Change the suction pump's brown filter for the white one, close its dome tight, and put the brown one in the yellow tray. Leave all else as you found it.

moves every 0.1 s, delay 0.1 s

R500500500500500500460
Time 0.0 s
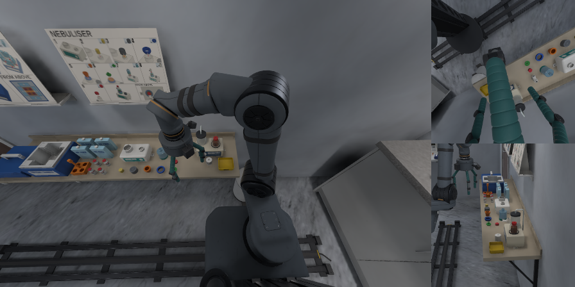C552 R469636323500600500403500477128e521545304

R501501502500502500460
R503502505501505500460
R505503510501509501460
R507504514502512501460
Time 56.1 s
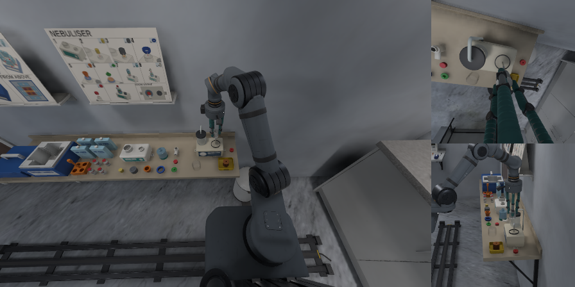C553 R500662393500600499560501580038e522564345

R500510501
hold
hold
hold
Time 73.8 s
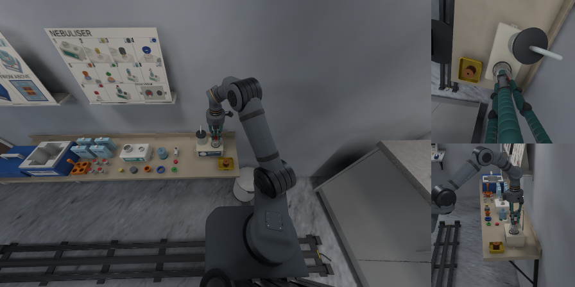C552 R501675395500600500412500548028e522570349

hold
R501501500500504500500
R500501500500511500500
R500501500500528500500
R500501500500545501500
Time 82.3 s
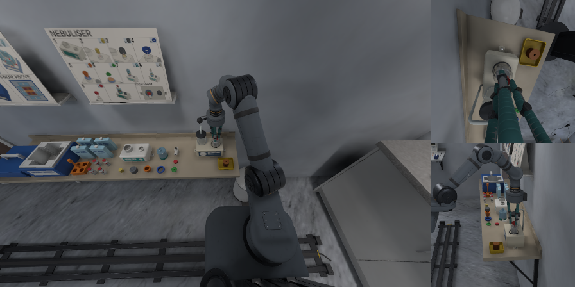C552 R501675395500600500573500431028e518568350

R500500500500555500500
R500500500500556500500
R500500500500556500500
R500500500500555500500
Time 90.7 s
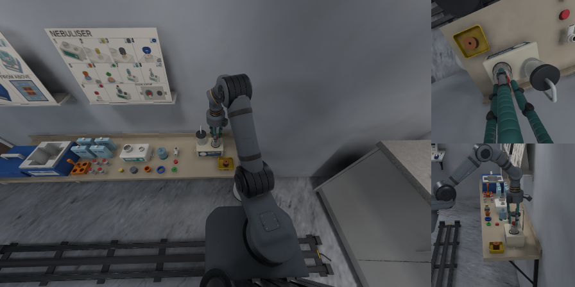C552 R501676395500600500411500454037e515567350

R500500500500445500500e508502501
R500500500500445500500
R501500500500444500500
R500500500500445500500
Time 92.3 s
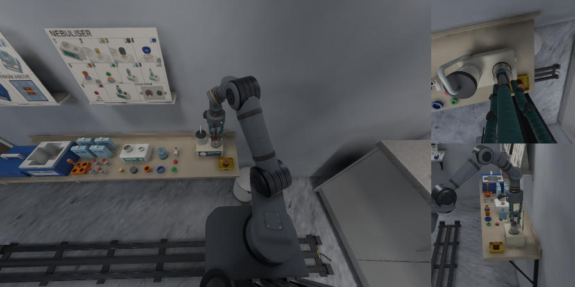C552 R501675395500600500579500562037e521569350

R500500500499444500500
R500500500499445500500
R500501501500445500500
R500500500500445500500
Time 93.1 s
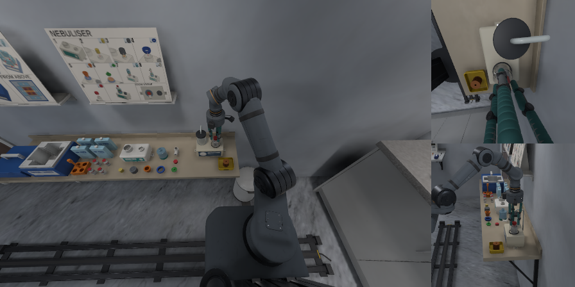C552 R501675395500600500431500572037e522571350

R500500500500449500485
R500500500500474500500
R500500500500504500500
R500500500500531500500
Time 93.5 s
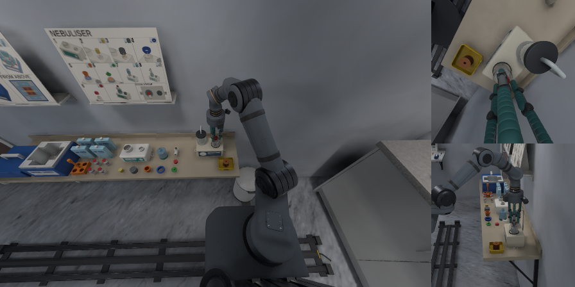C552 R501675395500600500401500515032e523571350

R500500500500548500500
R500500500500554500500
R500500500500555500492
R500500500500556500500
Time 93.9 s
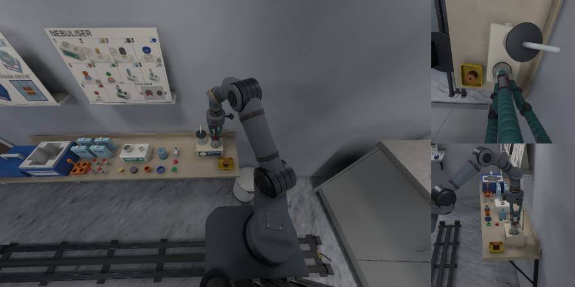C552 R501675395500600500428500569028e522571350

R500500500500556500500
R500500500500556500500
R500500500500555500500e501500500
R500500500500555500500
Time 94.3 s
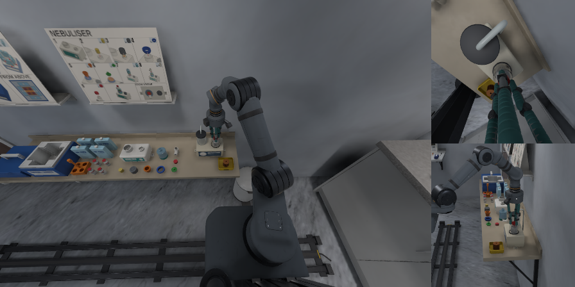C552 R501675395500600500503500600028e521570350

R500500500500555500500
R500500500500555500500
R500500500500556500500
R500500500500556500500
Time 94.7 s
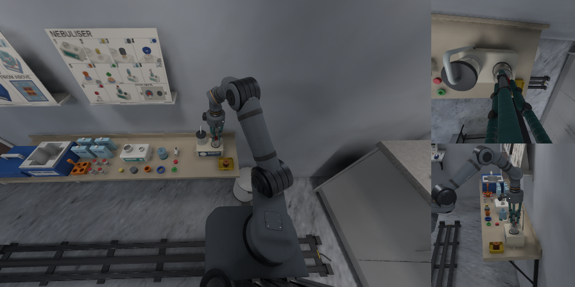C552 R501676395500600500576500565028e521570350

R500500500500556500500
R500500500500555500500
R500500500500555500500
R500500500500555500500
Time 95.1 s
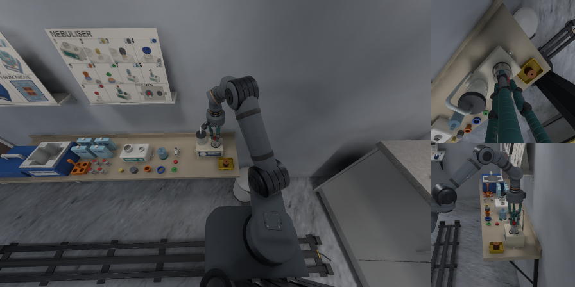C552 R501676395500600500599500487028e520569350

R500500500500555500500
R500500500500556500500
R500500500500556500500
R500500500500555500500
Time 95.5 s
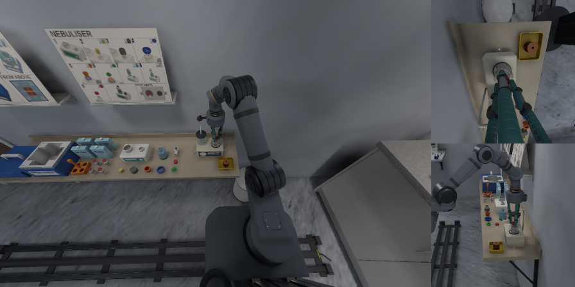C552 R501676395500600500557500418028e518568350

R500500500500555500500
R500500500500555500500
R500500500500556500500
R500500500500556500500
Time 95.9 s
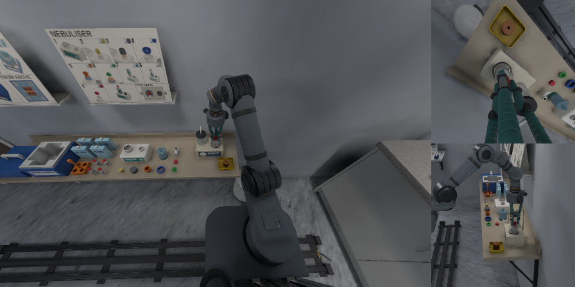C552 R501676395500600500478500403028e517568350

R500500500500555500500
R500500500500555500500
R500500500500552500500
R500500500500532500500
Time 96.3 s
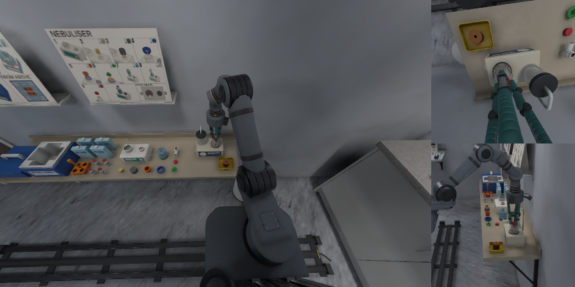C552 R501676395500600500412500452028e515567350

hold
hold
hold
R500500500500496500510
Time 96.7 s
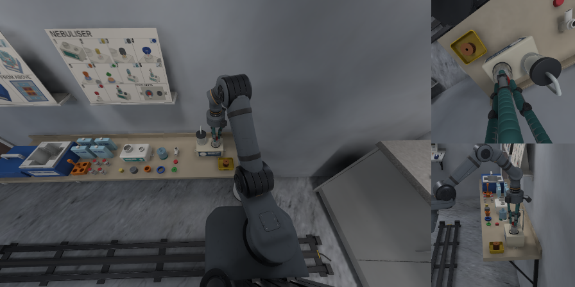C552 R501676395500600500402500478028e514567350

R500500500500489500509
R500500500500472500500
R500500500500455500500
R500500500500448500500
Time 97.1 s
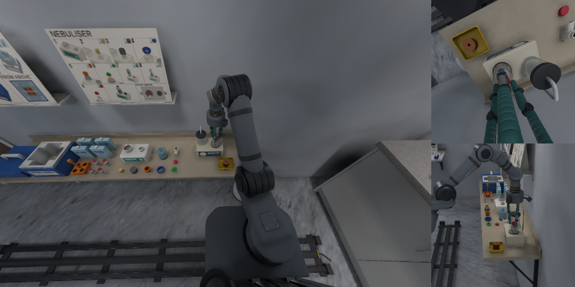C552 R501676395500600500409500458037e515567350

R500500500500446500500e507502500
R500500500500445500500
R501500500500446500500
R500500500500446501500
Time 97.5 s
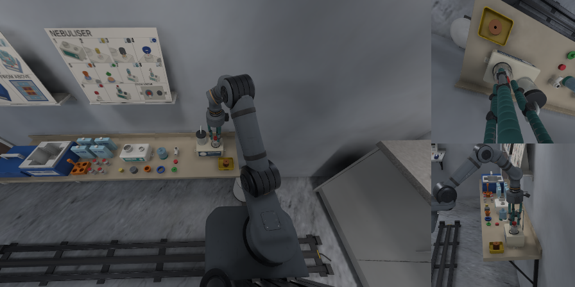C552 R501676395501600500467500406037e517568350

R499500500500446501500
R500500500500446500500
R500500500500446500500
R500500500499446500500
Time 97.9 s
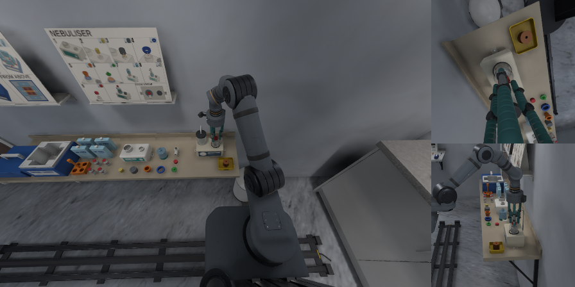C552 R501676395500600500546500411037e518568350

R500500500499445500500
R500500500500446500500
R500500500500446500500
R500500500500446500500
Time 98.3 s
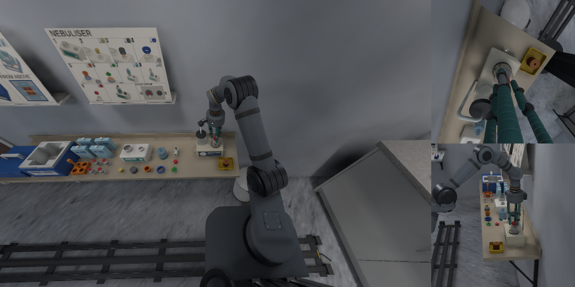C552 R501676394500600500596500473037e519569350

R500500500500450500484
R501500500500472500500
R500500500500499500500
R500500500500525500500
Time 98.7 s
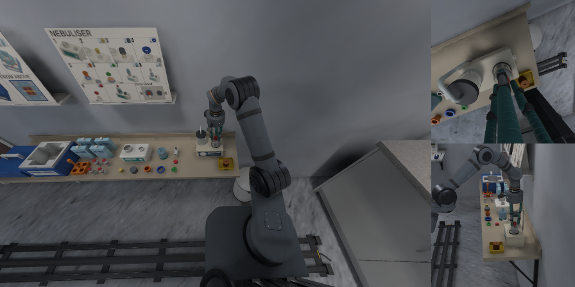C552 R501676394500600500593500538033e520569350

R500500500500542500500
R500500500500548500500
R500500500500549500500
R500500500500550501490
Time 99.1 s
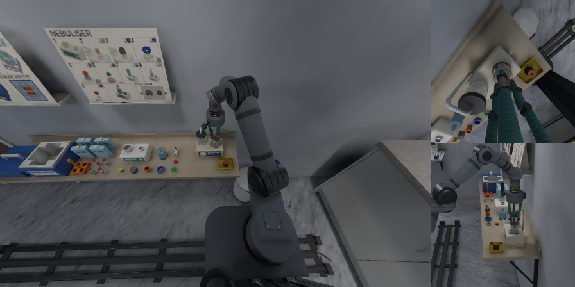C552 R501676394500600500599500487029e519569350

R500500500500550501500
R500500500500549500500
R500500500500549500500
R500500500500549500500
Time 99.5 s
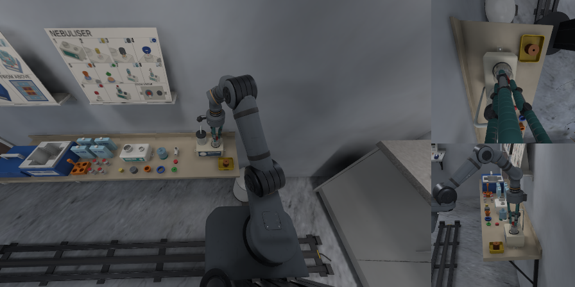C552 R501676395500600500564500423029e518568350

R500500500500547500500
R500500500500539500500
R500500500500529500500
R500500500500524500500
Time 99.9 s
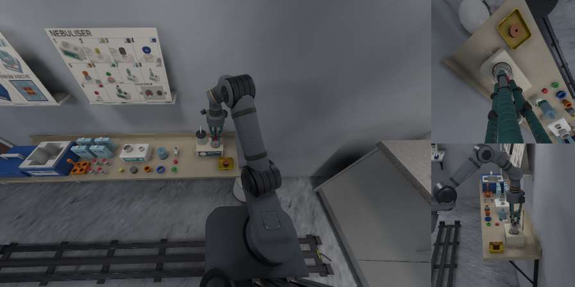C552 R501676395500600500502500400029e517568350

R500500500500523500500
R500500500500523500500e502500500
R500500500500522500500
R500500500500514500500
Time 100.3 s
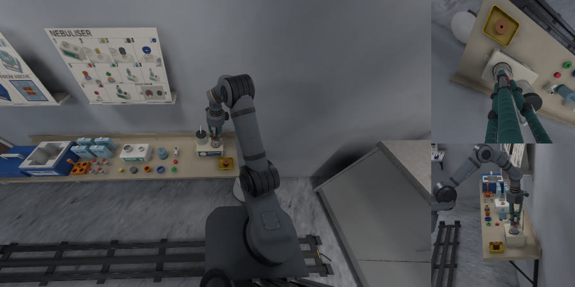C552 R501676395500600500467500405029e517568350

R500500500500506500500
hold
hold
R500500500500501500517
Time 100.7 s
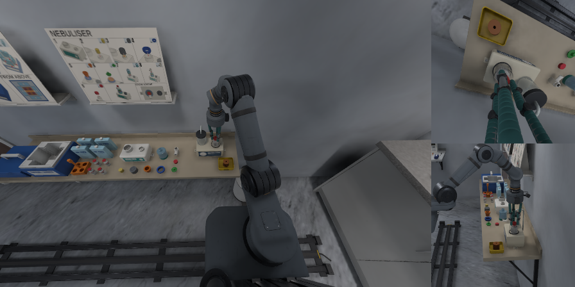C552 R501676395500600500456500410029e517568350

hold
hold
hold
hold
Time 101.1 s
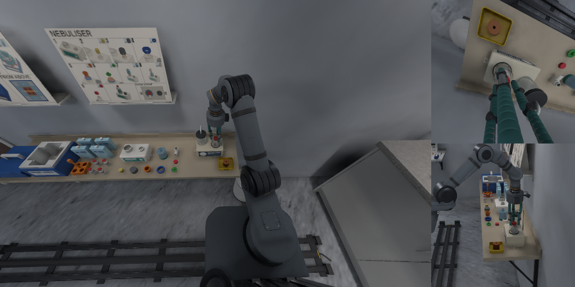C552 R501676395500600500455500411044e517568350

hold
R500495500
R500486500
R500477499502499500500
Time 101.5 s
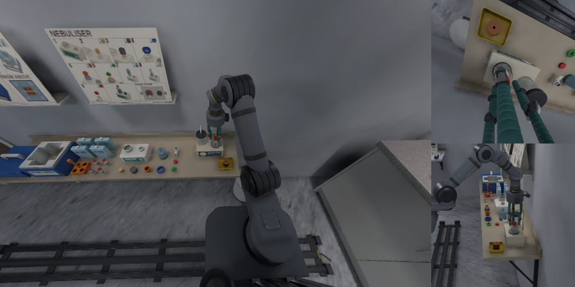C552 R501675394500600500455500411046e517567350

R501471498504497501500
R502467494506495502500
R505465489509493503500
R508467481511492504500
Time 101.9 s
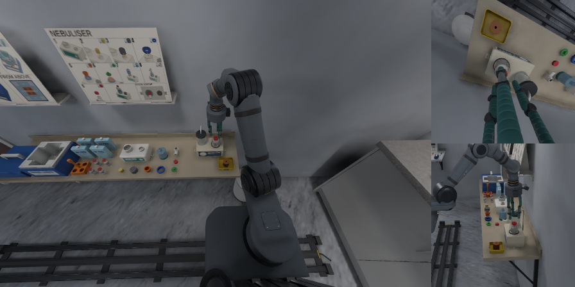C553 R501663393498600506459504409046e520560342

R511471473511492504500
R513477468510493503500
R514483466508494502500
R512489470505495501500
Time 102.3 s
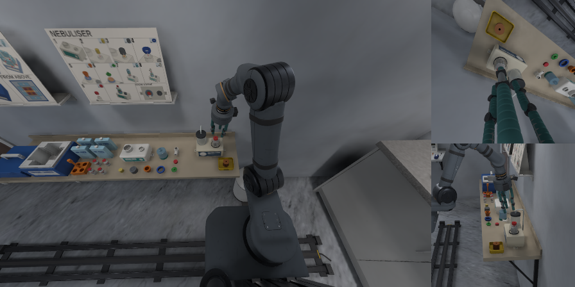C552 R506651383491597523469519407046e530547321

R509493478502497500500
R505497487501499500500
hold
hold
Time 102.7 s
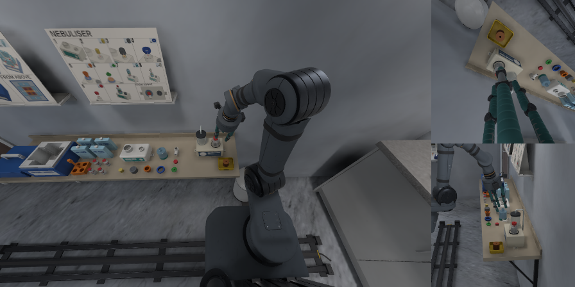C552 R510647373489595529474525407046e536544307

hold
hold
hold
hold
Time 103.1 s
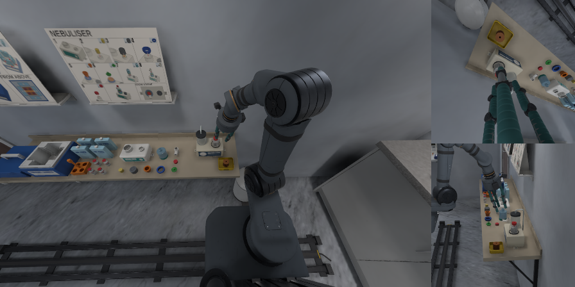C552 R510647372489595528473525407046e536544307

hold
hold
hold
hold
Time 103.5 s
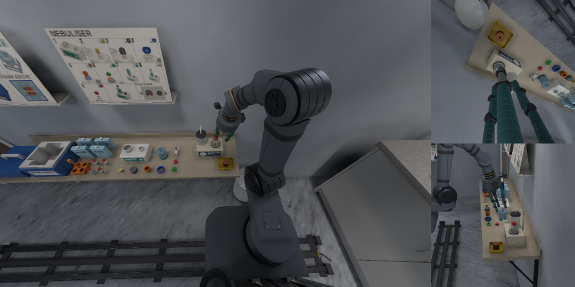C552 R510647372489595528473525407046e536544307

hold
hold
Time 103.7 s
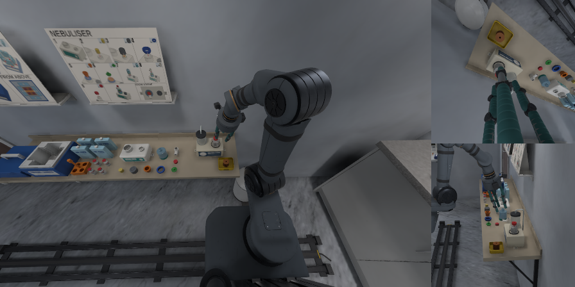C552 R510647372489595528473525407046e536544307

hold
hold
hold
hold
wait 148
done
